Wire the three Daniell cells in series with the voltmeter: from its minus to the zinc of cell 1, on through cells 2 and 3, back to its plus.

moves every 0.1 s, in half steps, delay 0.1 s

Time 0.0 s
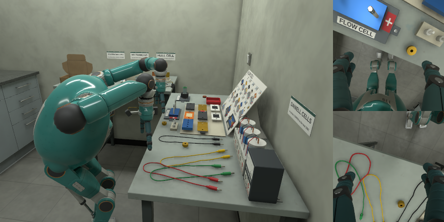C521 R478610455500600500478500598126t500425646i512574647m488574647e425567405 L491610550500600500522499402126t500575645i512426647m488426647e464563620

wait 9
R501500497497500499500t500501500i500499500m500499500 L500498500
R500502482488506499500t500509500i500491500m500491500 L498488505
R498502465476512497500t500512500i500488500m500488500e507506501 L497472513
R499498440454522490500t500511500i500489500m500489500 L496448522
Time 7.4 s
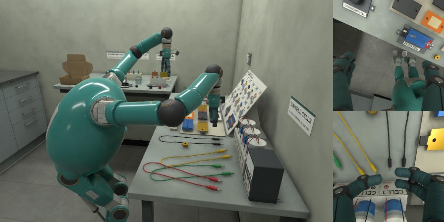C521 R553607478508600499514500599021t500481629i512519631m488519631e503571422 L499572606500600500522500402126t500575645i512426647m488426647e445547647

R513590498
R510598497
R506590499
R503562501
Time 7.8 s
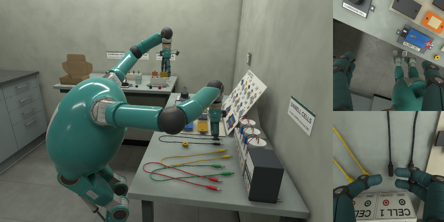C521 R555627478508600499514500599021t500481629i512519631m488519631e504579421 L499572606500600500522500402126t500575645i512426647m488426647e445547647

R500532500
R500512500
hold
hold
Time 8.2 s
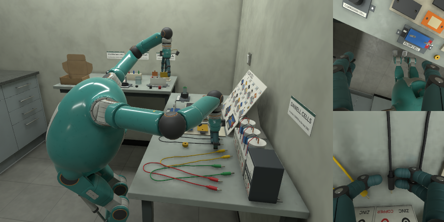C521 R556633478509600499514500599020t500481629i512518630m488519631e504580420 L499572606500600500522500402126t500575645i512426647m488426647e445547647

Rt500504500i500497501m500496500
Rt500505500i500496501m500495500
Rm500495500
Rt500503500i500496501m500495500
Rt500503501i500496502m500495500
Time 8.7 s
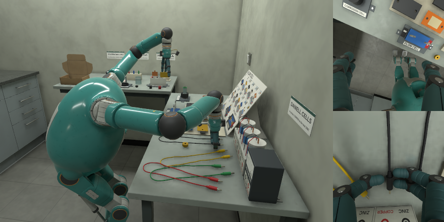C521 R556633478509600499514500599012t500485629i512514629m488514631e504580420 L499572606500600500522500402126t500575645i512426647m488426647e445547647

Rm500495500
Rt500498500i500496501m500500499
Rt500499500i500501501m500499500
Rt500507495i500495497m500493496
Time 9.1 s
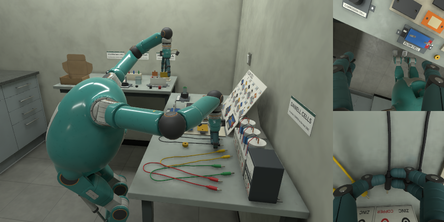C521 R556633478509600499514500599008t500486629i512510630m488511631e504580420 L499572607500600500522500402126t500575645i512426647m488426647e445547647

Rt500516490i500490494m500486492
R499502498t500521485i500485490m500482488
R499492498t500519487i500485491
R499476498i500485491
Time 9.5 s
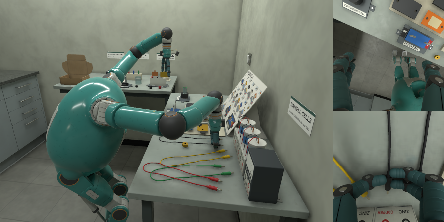C521 R556633478509600499514500599004t500489628i512509628m488510630e504580420 L499572606500600500522500402126t500575645i512426647m488426647e445547647

R501440497t500519486m500482489
R501408497i500485492
R500392496499500494500
R499386494500500487500e489452501
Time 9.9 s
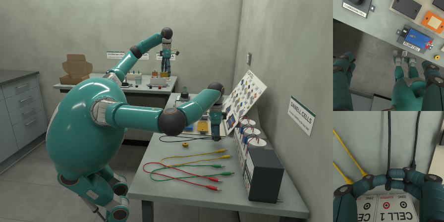C521 R556618477509600499514500599003t500489628i512508629m488510630e503574421 L499572606500600500522500402126t500575645i512426647m488426647e445547647

R500384491501500479500
R500384491500500473500t500520485i500484491m500481489
R500386491498500470500
R499386489500498469500
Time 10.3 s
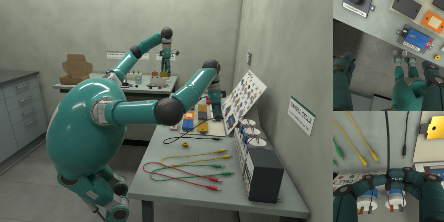C521 R556592475526596499514497599003t500489629i512508629m488509630e500565420 L499572606500600500522500402126t500575645i512426647m488426647e445547647

R497386490500498469500
R499386489500500469500
R500388491500500469500
R500388491500498469500e487464505
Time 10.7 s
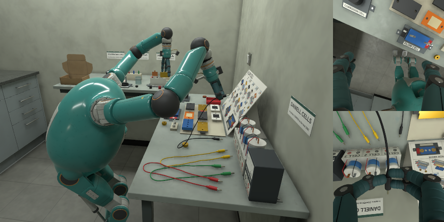C521 R556566473549587500512494599003t500489629i512508629m488509631e497558421 L499572606500600500522500402126t500575645i512426647m488426647e445547647

R495388487498498470500e484464504
R486398478498500474500e477462498
R461444464498500492500e465476480
R438492449499500512500e453490461
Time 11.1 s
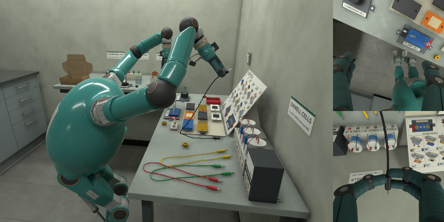C521 R554543469565576500509492599003t500489629i512508629m488509631e491550419 L499572607500600500522500402126t500575645i512426647m488426647e445547647

R432542447499500530500e458508457
R436570454500498540500e467518461
R438584458500498545500e464522460
R441584458500500545500e456514462
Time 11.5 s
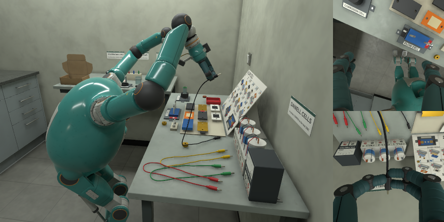C521 R539554458546589500510495599003t500489629i512508629m488509631e482553410 L499572606500600500522500402126t500575645i512426647m488426647e445547647

R443584455500500545500e455512465
R447586453500498545500e459518467
R462592448500498540500e465526471
R482594442501498533500e470532473
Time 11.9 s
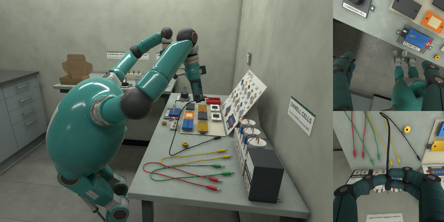C521 R526573448515599500510499599003t500489629i512508629m488509631e473557402 L499572606500600500522500402126t500575645i512426647m488426647e445547647

R503592436499500521500
R520590434499500507500
R537584432
R549578433499498498500
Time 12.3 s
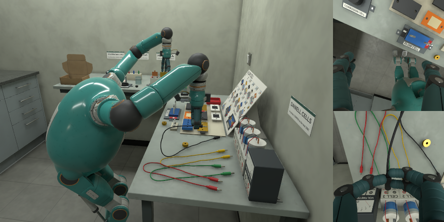C521 R528594434502600500509500600003t500489629i512508629m488509631e467564397 L499572606500600500522500402126t500575645i512426647m488426647e445547647

R556574433498498496500
R558574434499498494500
R559576436499498494500
R562574441
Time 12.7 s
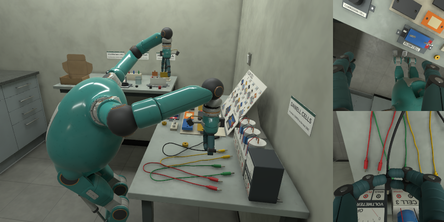C521 R540611419504600500508499600003t500489629i512508629m488509631e468565397 L499572606500600500522500402126t500575645i512426647m488426647e445547647

R564562458498500496500
R562548475
R546528490
R529510496
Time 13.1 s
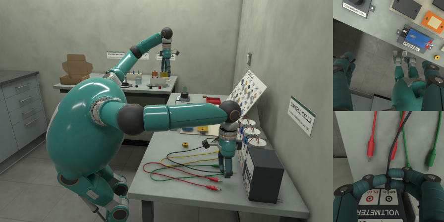C521 R553623411505600500508500600003t500489629i512508629m488509631e477565401 L499572606500600500522500402126t500575645i512426647m488426647e445547647

R513500500
hold
hold
hold
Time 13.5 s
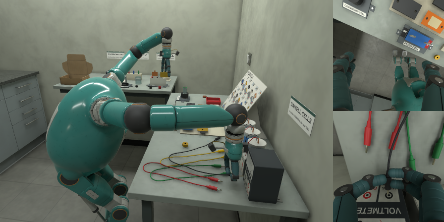C521 R556624411506600500508500600003t500489629i512508629m488509631e478565402 L499572606500600500522500402126t500575645i512426647m488426647e445547647

R503500501
R505502502499498498500
R507504501
R507504501
R507506501
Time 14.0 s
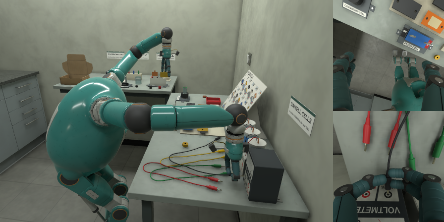C521 R557624411506600499507500600003t500489629i512508629m488509631e479565403 L499572606500600500522500402126t500575645i512426647m488426647e445547647

R509506500e508494507
R509504500
R511498499
R510500497
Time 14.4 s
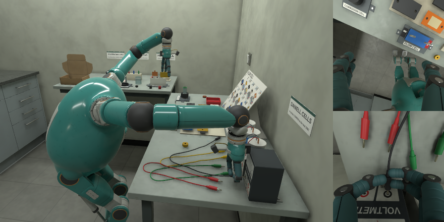C521 R559625411506600499507500600003t500489629i512508630m488509631e481565404 L499572606500600500522500402126t500575645i512426647m488426647e445547647

R511500499
R513498500
R513498500
R513498500
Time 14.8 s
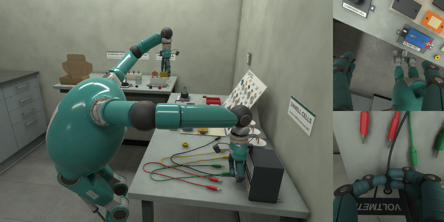C521 R561625411506600499507500600003t500489629i512508630m488509631e483565405 L499572606500600500522500402126t500575645i512426647m488426647e445547647

R518498500
R521498501
R521498501
R519496502
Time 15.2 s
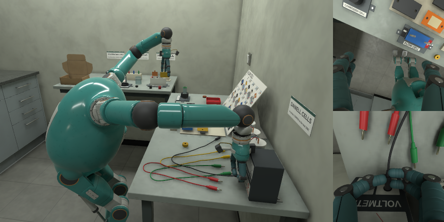C521 R562625410505600499507500600003t500489629i512508629m488509631e485565406 L498572606500600500522500402126t500575645i512426647m488426647e445547647

R523496502
R528496502
R532496502
R535496502t500521483i500483489m500481487
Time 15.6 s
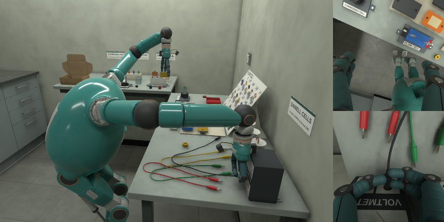C521 R563625410505600499508500600003t500489629i512508630m488509631e486565407 L498571606500600500522500402126t500575645i512426647m488426647e445547647

R504504500500500500500
R504502500501500497500
hold
hold
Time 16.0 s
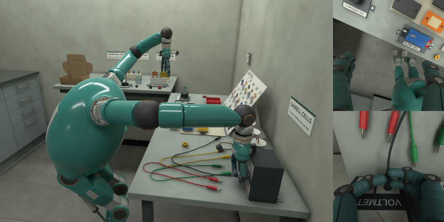C521 R563625410505600499508500600003t500489629i512508630m488509631e485565406 L499572606500600500522500402126t500575645i512426647m488426647e445547647

hold
hold
R509498504501498497500t500521484i500484490m500481488
Rt500515489i500490493m500487492
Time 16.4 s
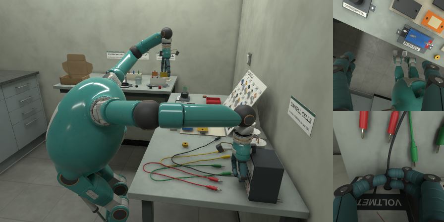C521 R563625410506600499508500600003t500488629i512508630m488509631e485565406 L498572606500600500522500402126t500575645i512426647m488426647e445547647

R508496503t500503496i500501498m500500497
Rt500493500i500510501m500509500
R506494504t500491501i500511501m500510500
R505492504t500491501i500512502m500510501
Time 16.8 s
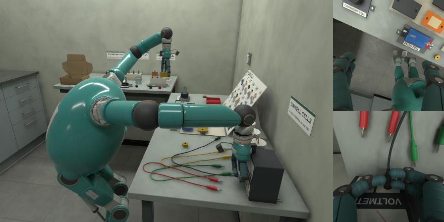C521 R563624411507600500507500600013t500484629i512514630m488515630e485565406 L499572606500600500522500402126t500575645i512426647m488426647e445547647

R501490502t500495500i500506501m500505500
R498482505t500499500i500501500m500501500
R495470525500496500500
R494466550500492500500
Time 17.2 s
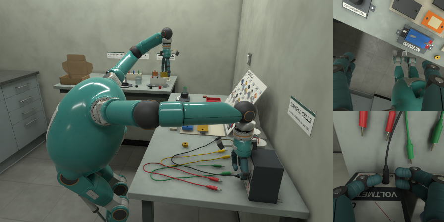C521 R563620413507600500506500600022t500480629i512519631m488519630e485564407 L499572606500600500522500402126t500575645i512426647m488426647e445547647

R499478577500484500500t500501500
R502492596500478500500
R504500601501472502500
R504502599501468502500
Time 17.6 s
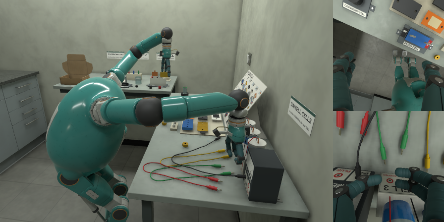C521 R563617432506600501490500599021t500480629i512519631m488519630e488562410 L499572606500600500522500402126t500575645i512426647m488426647e445547647

R502504596500466500500e528486528
R503502593500466500500
R503500590501466502500
R503504590501466502500
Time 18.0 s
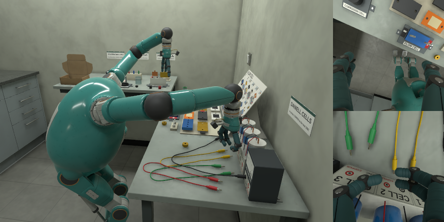C521 R563617453505600502464500593021t500480629i512519631m488519630e494560416 L499572606500600500522500402126t500575645i512426647m488426647e445547647

R504504592500466500500
R503502593500466500500
R503502597500468500500
R504502597500470500500
